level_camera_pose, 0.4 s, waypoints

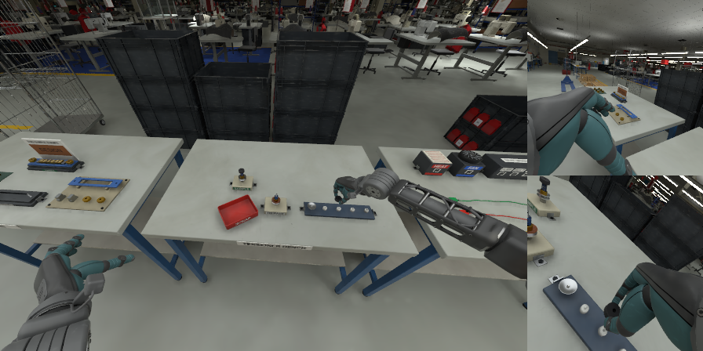R 310 590 460, 0 100 0, -23 0 97, 12, tips 15 28 124, 15 65 125, 7 44 66, -10 41 59. L -357 399 165, -5 68 73, 93 30 -22, 96, tips 15 12 123, 21 -106 124, 4 -106 125, -13 -107 122. Base. Head -19 45. Camera 689, 0 71 71, 100 0 0
R578648365500600500477500597012t500500500i500500500m500500500r500500500 L411600291495568573593530478096t500500500i500500500m500500500r500500500 B500500500 E500500

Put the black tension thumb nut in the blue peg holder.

R597653363500600500479500598000t501505499i501494499
